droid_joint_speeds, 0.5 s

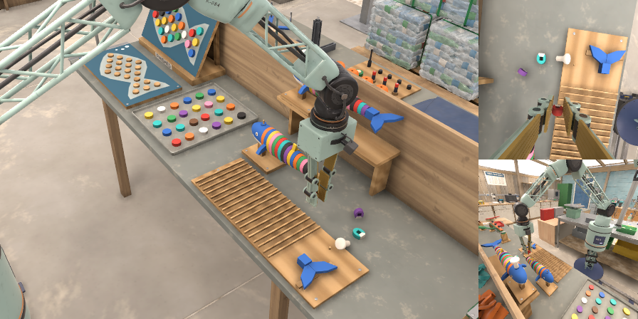R joints 48 54 80 0 47 70, 639 -682 98, -1 1 -100, -88 48 2, 23. Torso joints 187. Base. Camera -339 -918 1027, 70 33 -63, 43 -90 0

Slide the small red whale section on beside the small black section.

[-0.03, 0.10, -0.30, 0.00, 0.21, 0.03, 0.99, 0.000, 0.000, 0.000, 0.000]
